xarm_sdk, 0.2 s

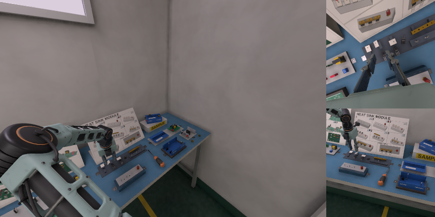R 555 -260 935, 27 -13 -95, -45 -89 0, 36. Base. Camera -34 55 1569, 46 -78 -42, -86 -50 0
arm.set_servo_cartesian([555.0, -259.5, 934.7, -179.8, -17.6, -27.0])
arm.set_gripper_position(220)
base.move(0.0, 0.0, 0.0)

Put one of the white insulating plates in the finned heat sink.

arm.set_servo_cartesian([594.5, -245.4, 926.5, -179.7, -22.3, -23.6])
base.move(0.0, 0.1, 0.0)
